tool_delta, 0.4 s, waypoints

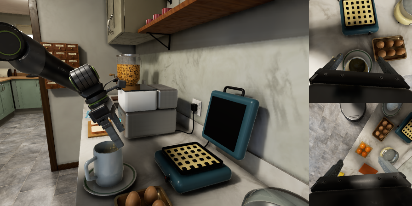R -47 -75 103, 0 100 0, 51 0 86, 110. L -108 234 524, 46 89 7, 15 0 -99, 110. Camera 405, 0 23 97, 100 -2 0

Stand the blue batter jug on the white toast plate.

R499499500 L553524475
